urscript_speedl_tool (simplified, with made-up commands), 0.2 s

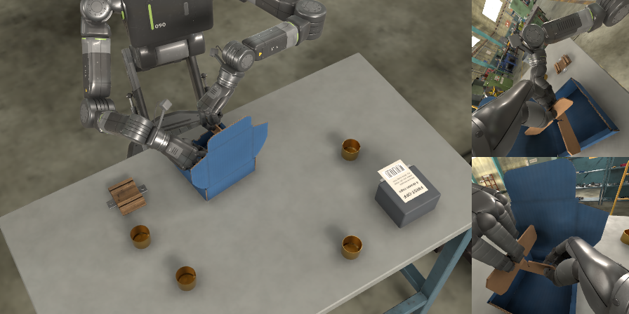R -106 1524 1107, 58 71 41, 62 -5 -78, 0, tips 15 39 124, 24 53 125, 3 51 125, -10 42 56, -22 42 51. L -84 1466 1168, 9 97 -21, 81 5 59, 0, tips 15 -41 124, 23 -54 125, 7 -53 125, -10 -43 56, -22 -42 51. Base. Camera 1634, -1 81 58, 100 1 0

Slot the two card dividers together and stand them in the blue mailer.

right: speedl(in_tool([-0.003, -0.003, 0.004, -0.01, -0.03, -0.01]), a=5)
right: rq_move(255)
right: set_thumb([0.002, 0.013, -0.010])
right: set_index([-0.002, -0.007, -0.005])
right: set_middle([-0.001, -0.006, -0.005])
right: set_ring([0.000, 0.000, 0.000])
right: set_little([0.000, 0.000, 0.000])
left: speedl(in_tool([0.010, 0.002, 0.051, -0.04, 0.02, 0.08]), a=5)
left: rq_move(255)
left: set_thumb([0.002, -0.013, -0.010])
left: set_index([0.000, 0.007, -0.005])
left: set_middle([0.000, 0.007, -0.005])
left: set_ring([0.000, 0.000, 0.000])
left: set_little([0.000, 0.000, 0.000])
set_base([0.000, 0.000, 0.00])
